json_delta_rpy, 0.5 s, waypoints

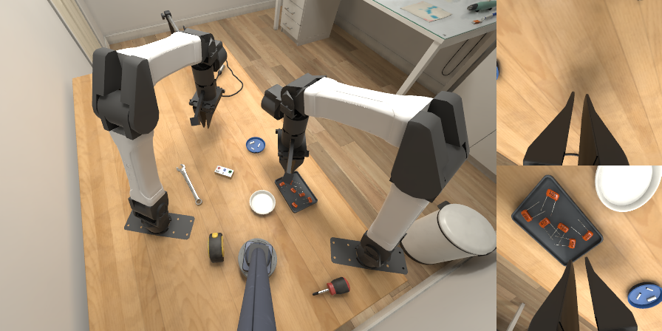R 241 -61 92, 1 -6 -100, -8 99 -6, 15. L 373 222 104, 3 4 -100, 10 99 4, 13. Camera -92 10 631, 53 8 -85, 15 -99 0

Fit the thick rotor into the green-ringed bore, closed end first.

{"right": {"position": {"x": -55.6, "y": 82.3, "z": -11.0}, "rotation": {"roll": 0.2, "pitch": -1.2, "yaw": 2.3}}, "left": {"position": {"x": 18.0, "y": -136.6, "z": -21.1}, "rotation": {"roll": 0.0, "pitch": -4.0, "yaw": -8.6}}}
